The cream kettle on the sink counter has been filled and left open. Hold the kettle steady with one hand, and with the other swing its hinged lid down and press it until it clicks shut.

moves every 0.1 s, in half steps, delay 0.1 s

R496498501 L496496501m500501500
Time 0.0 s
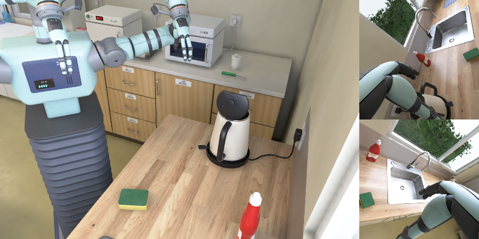C535 R427580424500600500539500408081t513490603i518589604m503590605e344549434 L504594482500600500461500592081t513510603i518411604m503411605e500599558

L503504492497496497500t500494501i500506501m500506500
L514516475490492493500t500489501i500511501m500512500
L524532459484488490500t500489501i500512501m500512500
L530544448480484486500t500488500i500511500m500512500
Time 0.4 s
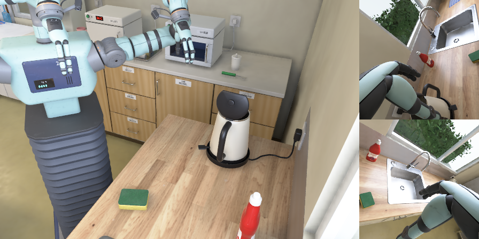C535 R427580424500600500539500408081t513490603i518589604m503590605e344549434 L507598477504600494456507590068t513501605i518421606m503421605e501601558

L527552445477480483500t500489500i500511500m500512500
L521556448476480482500t500488500i500511500m500512500
L517558452476480482500t500488500i500511500m500512500
L513562456477480483500t500494500i500503500m500501500
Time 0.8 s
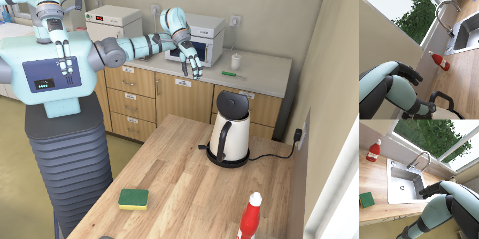C535 R427580424500600500539500408081t513490603i518589604m503590605e344549434 L514611464519596480445527579041t513488605i518434606m503435605e501607558

L509566460479480482500t501480496i500511498m500506498
L507570465479480479500t500499500i500503500m500503500
L506572472479480479500t500494499i500507499m500505500
L503576477480482480500t501483495i499514497m500509499
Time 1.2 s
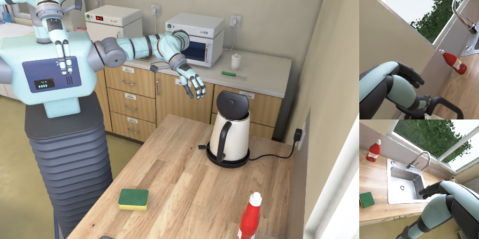C535 R427580424500600500539500408081t513490603i518589604m503590605e344549434 L517626456536588470440547564027t513479604i518441605m504439605e502608557

L501578484479484479500t500503500i500498500m500500501e509506477
L506578492479484479500t500507501m500498500
L507580499480484477500
L507584504480484477500m500498500e497620489
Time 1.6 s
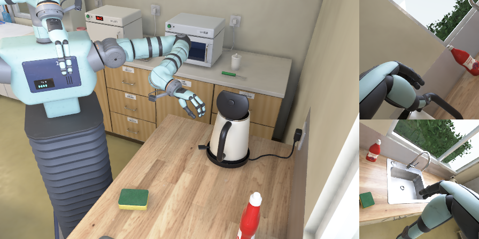C535 R427580424500600500539500408081t513490603i518589604m503590605e344548434 L519644453554575463442566548028t513480604i518440605m503440605e504618552

R497496503 L511584511482486476500e484612499
L517584517482488473500e476596507
L517576523483490475500e473576507
L518566524484492479500e476556510
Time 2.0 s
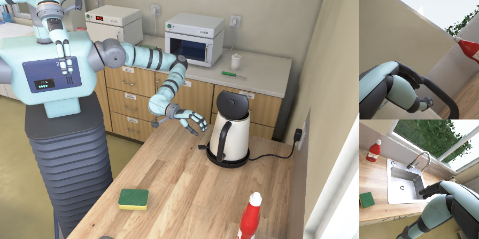C535 R427580424500600500539500408081t513490603i518589604m503590605e344548435 L524662456570558459451581532031t513482604i518439605m503439605e499639553

L517550523489494483500e480540508
L513534518493496487500e486526506
L508520511496498493500e493514501
hold
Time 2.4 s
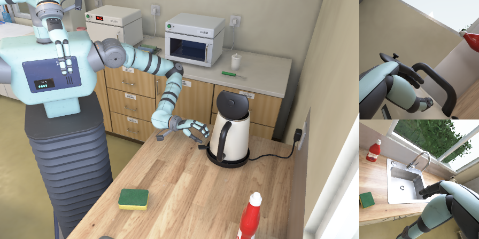C535 R427580424500600500539500408081t513490603i518589604m503590605e344549435 L527671460576549458458587525031t513482604i518439605m503439605e496646554

hold
hold
hold
hold
L497492503
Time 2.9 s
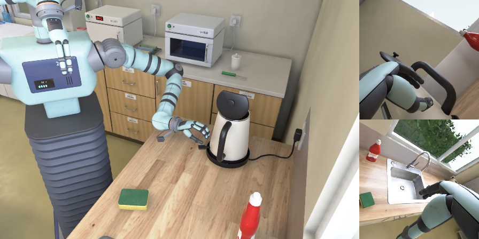C535 R427580424500600500539500408081t513490603i518589604m503590605e344549435 L528671460576549458458587525031t513482604i518439605m503439605e496646554

hold
L496494501
hold
hold
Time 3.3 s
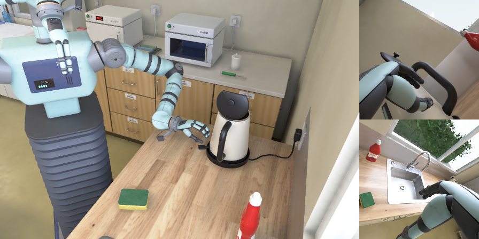C535 R427580424500600500539500408081t513490603i518589604m503590605e344549435 L527671460576549458458587525031t513482604i518439605m503439605e496645554

L513496493499500499500
L533498485
L548500477
L557500472
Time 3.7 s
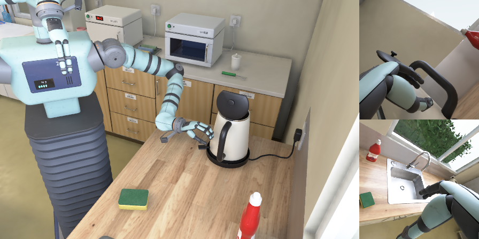C535 R427580424500600500539500408081t513490603i518589604m503590605e344549435 L534671457577548458459588525031t513482604i518439605m503439605e497645551

L559498472e516488468
L558496473
L552496476
L547496479
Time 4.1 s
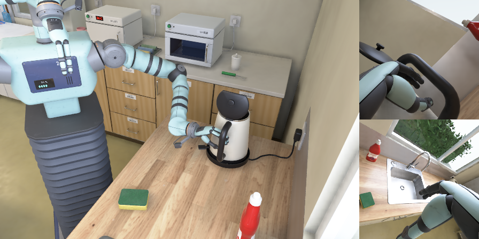C535 R427580424500600500539500408081t513490603i518589604m503590605e344548435 L548671450577548458459588525031t513482604i518439605m503439605e500644544

L538494485
L528494489503500500500
L514492497511502494500
L504490504520504489500
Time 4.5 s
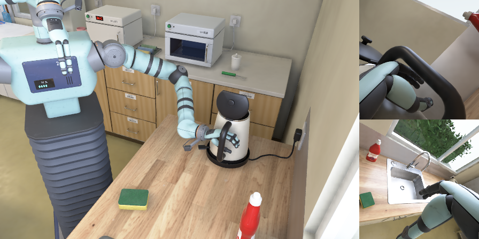C535 R427580424500600500539500408081t513490603i518589604m503590605e344548435 L555671448577548459460587528031t513482604i518439605m503439605e501643541

L500488506524504487500
L500488506525502486500
L500490506525502486500
L501488504523504489500e510470499
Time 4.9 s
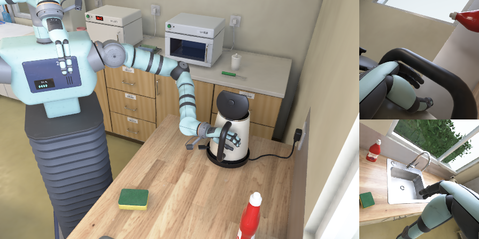C535 R427580424500600500539500408081t513490603i518589604m503590605e344548435 L555670449581547466470584545031t514482604i518439605m503439605e503637542

L500482503514502492500e508472500
L497470503t496500500
L496456501t493500500m500499500
L493448501
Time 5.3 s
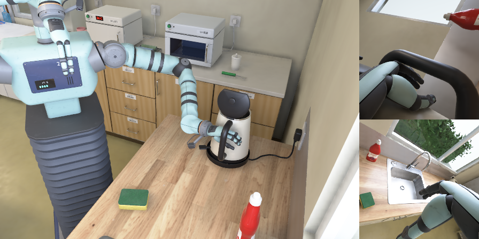C535 R428580424499600500539501408081t513490603i518589604m503590605e343548435 L557666449583546467473583549029t520481604i517439605m503440605e504633542

L490460501t490501500
Lt488502500
Lt487502500i501500501
Lt486502500m500498501
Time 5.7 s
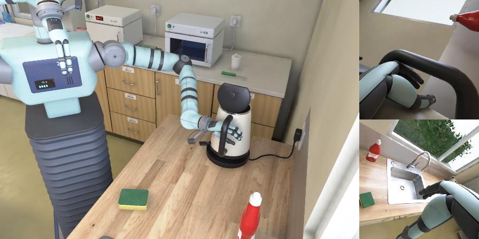C535 R427580424500600500539500408081t513490603i518589604m503590605e343548435 L556662449583545467474583548030t519482605i517439605m503440605e505631543

Lt485501499m500498500
Lt485501498i501500500
Lt485500498
Lt485501498
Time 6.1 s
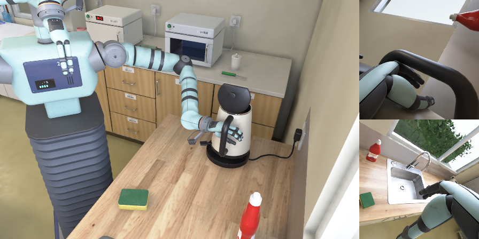C535 R427580424500600500539500408081t513490603i518589604m503590605e343548435 L556663449583545467474584548030t515482605i517440606m504438605e505631543

hold
Lt486502498
L494490503t486502498i501498499
R501502501499498499500t500504501i500496501m500496500 L490490501m500501500
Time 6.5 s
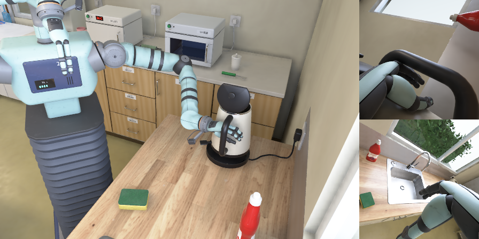C535 R427580424500600500539500408081t513490603i518589604m503590605e343548435 L556662449583545467474584548029t513481604i518441605m504438605e505631543

R516516501496490496500m500495500 L477488497
R530530501493482493500t500504501i500495501m500495500 L462488490i501496500
R545542500490476490500t500506500i500494500m500495500 L449486483t487503498
R555550496489472486500t500506500m500495500 L436486476507502501500e501506487
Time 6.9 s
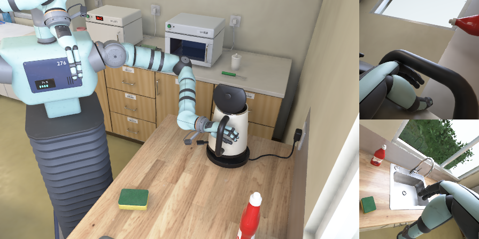C535 R435587423504600495549494413076t513495605i518583606m503584605e347553431 L550662447583545467474584548029t512481604i518440605m504439605e504634542

R557554494490470484500i500496500m500495500 L425488473i501496501e500512483
R555552493492470483500t500505500i500495500m500495500 L421488472e497520480
R555552493492470483500t500506500i500495500m500495500 L418488472507504501500t487504499i500497501
R555552493492472483500m500495500 L417490470
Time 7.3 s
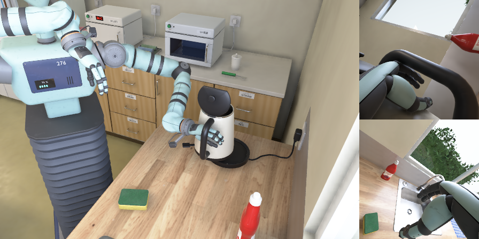C535 R449599421516598491566482427063t513502604i518576605m503578605e352563424 L534661440582546465474583549030t512481604i518438606m504439605e503639538

R554552494493470482500t500505500i500496500m500495500 L417492470507504501500
R552550493496470482500t500505500i500495500m500495500 L418492472508506500500m499500501e493528467
R552548493499470482500t500505500i500495500m500495500 L419490470t488503498e492528463
R551548494499470482500t500505500i500495500m500495500 L419492470506504500500t489503498e485534459
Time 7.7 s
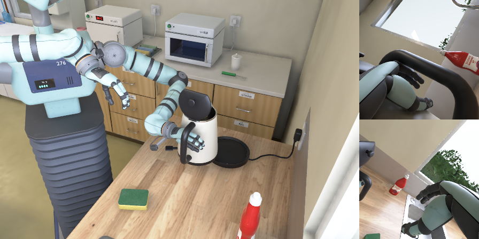C535 R463611420530595493578471444052t513507604i518571605m504572605e358577418 L517661433581547464475583550032t511483605i518438606m503439606e500649531

R550546496497472480500t500505500i500495500m500495500 L419496470i500499500e479538456
R547542499499472482500t500504500i500495500m500495500 L427506474t489503498e477538458
R545538503501470482500t500504500i500495500m500495500 L446522483t489503498i501499499m501500499
R545536506503470480500t500504500i500495500m500495500 L467534493
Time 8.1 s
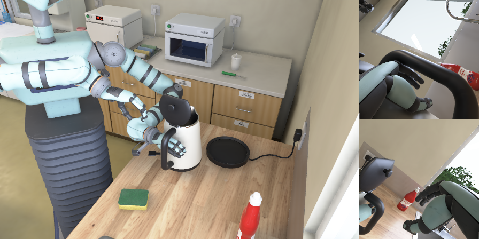C535 R475621419543590501584461462041t513512604i518565605m504566605e362592415 L502665427580546462475583550030t512482604i517439606m503439606e494658523

R545534509503470480500t500504500i500495500m500495500 L483532497
R541528513503472483500t500504500i500495500m500495500 L493524501t490504499m500499500
R532520516503476486500t500504500i500495500m500495500 L494514503
R523512517503480489500t500504500i500495500m500495500 L494504503t490505499
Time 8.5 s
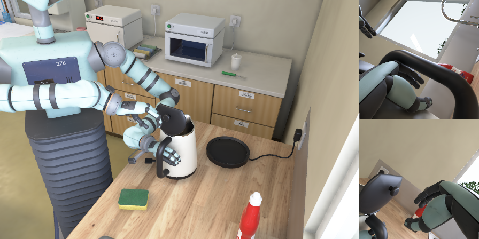C535 R485628421551585513585452479031t513517604i518559605m504560605e368604416 L501672426580546462475583550029t512481604i518440605m504439605e491662522

R514506514504484490500t500504500i500495500m500495500 L494500503m500499500
R507502510504490493500t500504500i500495500m500495500 L494496503i500497501
Rt500504500i500495500m500495500
R494496506499500499500t500505500i500494500m500495500 L494492503t490505499m500499500
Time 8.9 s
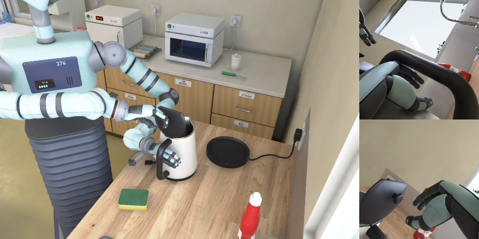C535 R488629423554582520584448485020t513521605i518553605m504554605e371609418 L501674426580547462475583550030t512482604i518438605m503439605e491662522

R493496504t500505500i500494500m500495500
Rt500505500i500494500m500495500 Lt490506499
Rt500505500i500494500m500495500
Rt500505500i500494500m500495500 Lt490506500i501499500
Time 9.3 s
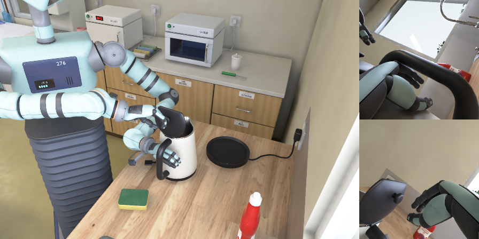C535 R488629423554582519584448485009t513527605i518547606m504548605e371608418 L501674426580547462475583550031t512482604i518438606m503439605e491662523

Rt500505500i500495500m500495500
Rt500505500m500495500 L496492501506500500500i501500500
R499496513t499505500 Lt491505499
R504498521t499505500
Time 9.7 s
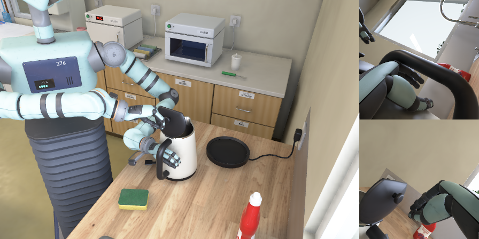C535 R489629424554582519584448485000t513532605i518542606m504543606e371608418 L501674426580547462475583550032t512484605i518439606m503439605e491662523

R508498528t500503499i500498499m500499499 Lt491504498
R510496533t501513494i499491496m500495497 Lt492503498
R513494541t503524488i498483492m500492495 L494492503
R515492550t502516494i499489496m500495498
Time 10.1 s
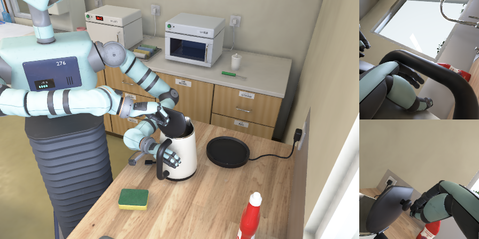C535 R492629431554582519584448485000t512536603i518541605m503540604e375607421 L501674426580547462475583550030t512482604i518439606m503439605e491662523

R517494554t502506498i500495498m501499500 Li500499499
R518498555t501499500i500499500m501501501
R518504552i499500500 Lt492506499
R517512551t500502499i499499499
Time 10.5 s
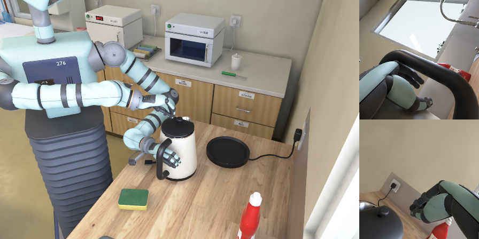C535 R497630441554582519584448485000t512535604i519542605m503541605e379606426 L501674427580547462475583550029t512481604i518440605m503439605e491662523

R515520550i499498499e527498533 Lm500499501
R514526545e525492534 Lt492507500i501498501
R510526535t501503499e520504528
R506524525e517516523 Li501498501
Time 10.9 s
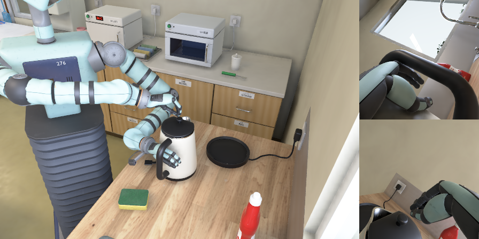C535 R502635451554582519584448485000t512535604i518542605m503541605e385605432 L501674426580547462475583550030t513482604i518439605m503438606e491662523

R500522517e508518514
R494520508 Lt491506499m500500499
R493518504
R496518501t501505499i499493498m500496499 Lm500500499
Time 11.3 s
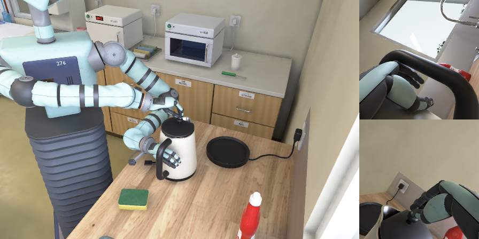C535 R503640453554582519584448485000t512536603i518543605m503542605e387609435 L500673427580547462475583549031t513482605i518439606m503439605e491662522

R496518501
R499520501 Lt490507499
R500522500i499493497
R501522501
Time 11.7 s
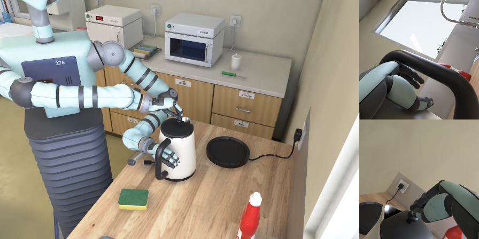C535 R502640453555581518583447485000t512537603i518542605m503543605e387610435 L500673426580546462475583549030t514482605i518439606m503440605e491662522

hold
Li500499499m500498500
Lt489507499m500498501
R497506500t501497501i500501500m500503502
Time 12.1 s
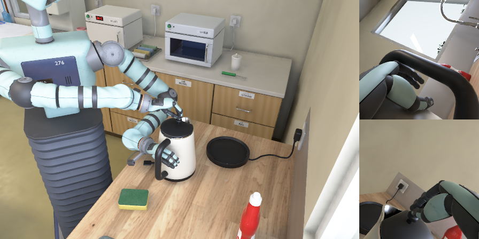C535 R502640453555581518583447486000t512537603i518542605m503542605e387610435 L500673426580546462475583550030t514482605i518439605m504440605e491662522

R490484496501502504500t501476504i502523504m499524505e493470490 Li500499500m500498501
R472460486499504504500t501458501i501541501m499537502e479446473 L503490506507498499500m500498500
R445442476497504506500t501456499i500538499m501538499 L500484511507492496500
R424442469497506506500i498528495 L494474511507492496500e503494494
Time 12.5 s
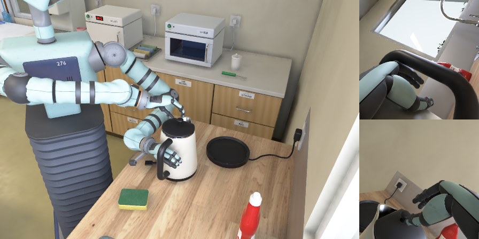C535 R499636450553583516585449484046t512511607i520570609m502569609e385604432 L502673427581547463474583549031t514482605i517439605m504438606e491662522

R414448464494506506500m501515497 L493460507i501498501
R414460462493506507500 L503450506m500499500
R417468462494508508500 L516444510t490507499
R417472462494508508500 L535452518
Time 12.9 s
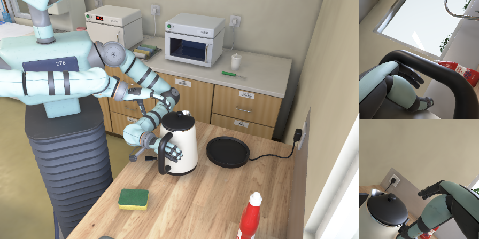C535 R480626440550586510586453481081t513490604i518585605m503589606e368591418 L503665428582545466474584549032t513483605i518438606m504438605e493660523

R418476460493508510500 L558468527e537448531
R425480464494506508500 L568480531e537440537
R432482469496506507500 L569486533i501500500
R443486474496504507500 L569488533507500501500m499500500
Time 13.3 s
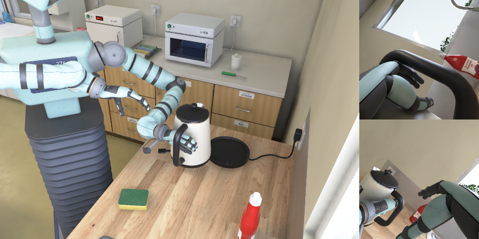C535 R465622432545589503587456478081t513490603i518585605m503589605e354583413 L519661434582545465474584549032t513483605i518438606m504438605e500649532

R455490483496502504500 L569490533507502501500
R472492491497502503500 L569490533e521440533
L572492533508500500500m500499500e520438526
L572492533
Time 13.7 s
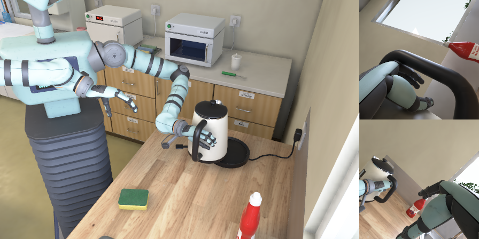C535 R459621429543590501588458478081t513490603i518585605m503589605e349581412 L536662441581546464474583549031t513483605i518439606m503439605e503638539

L569494533508500500500
L562494531
L551492526507500501500t491507499m500499500
L538492521
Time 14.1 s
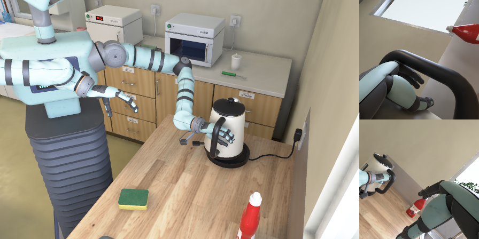C535 R459621429543590501588458478081t513490603i518585605m503589605e349581412 L551663446581547464474583549031t513483605i518439606m503439605e504632543

L528492517t491507498i501499499
L516492510507500499500
L503490506m500498500e506480494
Le504484496
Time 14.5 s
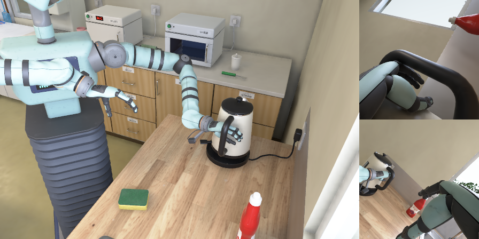C535 R459621429543590501588459478081t513490603i518585605m503589605e349581412 L556663448581547464474583549028t514481604i518440605m503439605e505630543

hold
L492490503t490510500
Li501498501
Li501497501
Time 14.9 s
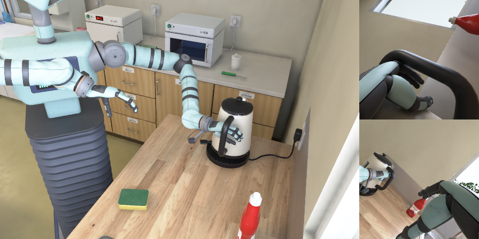C535 R459621429543590501588459478081t513490603i518585605m503589605e349580412 L556663448581547464474583549030t514482604i518440605m504439605e505630544

Lt491510500
R490492504
R487492504
Lt491509499
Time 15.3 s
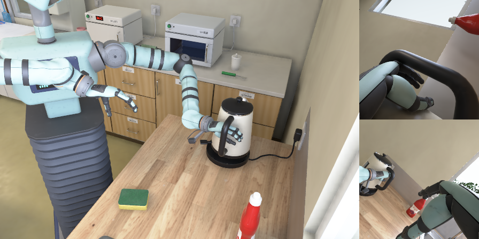C535 R459621429543590501588459478081t513490603i518585605m503589605e348580412 L556663448581547464474583549032t514483605i518438605m504439605e505630543

Li501499500
hold
hold
L492502506
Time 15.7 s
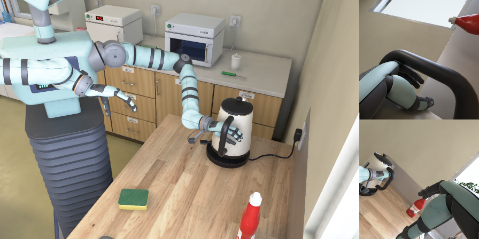C535 R459621429543590501588459478081t513490603i518585605m503589605e348580412 L556663448581547464474583549031t514483605i518439605m504439605e505630543

L490514507
L490516504
L490512501
L490508499504502501500
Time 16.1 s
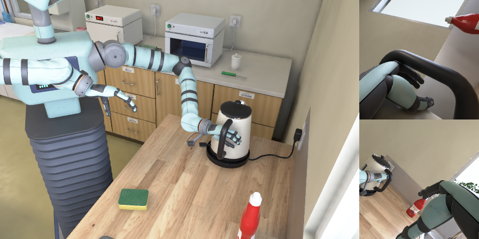C535 R459621429543590501588459478081t513490603i518585605m503589605e348580412 L555668449581547464474583549031t514483605i518439605m504439605e504634543

L490504496501502504500i501500500
L492498497501500504500
L493496501t493508499
Li500499500
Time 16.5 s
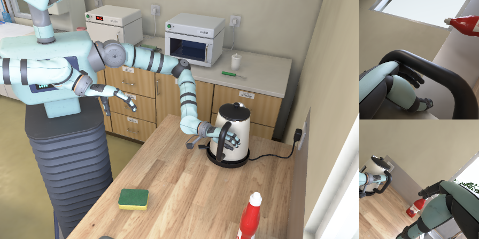C535 R458620429543590501588458478081t513490603i518585605m503589605e348580412 L554670448580547462473584547032t511484605i518439605m504438605e503636543

Lm499500500
Lt494507499m499501500
Lt495507499
L497496500501500501500t495510498i500495500m500498500
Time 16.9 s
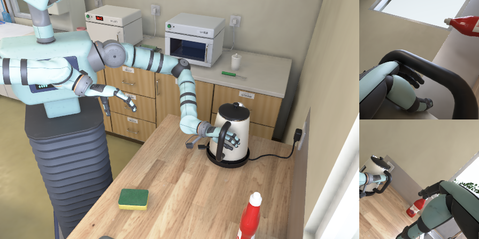C535 R458621429543590501588458478081t513490603i518585605m503589605e348580412 L554670448579548462473584548031t512483604i518439605m503438605e503636543

L494498500490496507500t495511499i500494500m500496500
L493502499479494513500t495511499i500494500
L490504499473492515500t497508499i500496500m501498500e492530491
L489504500472492517500t503492500i500507499m501504499
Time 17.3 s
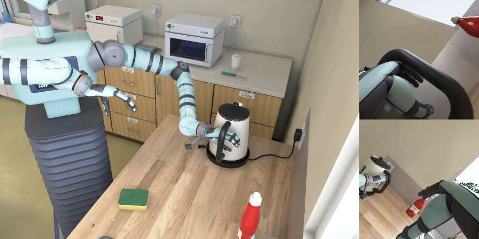C535 R458621429543590501588458478081t513490603i518585605m503589605e348580412 L553671447577548458464587534047t507493603i518433605m503435605e502640542

L480502506482496510500t506472497i499518497m501509498
L467500513t505499501i500501500m500501500
R497496503 L455496520t503501501m500497501
L446496525
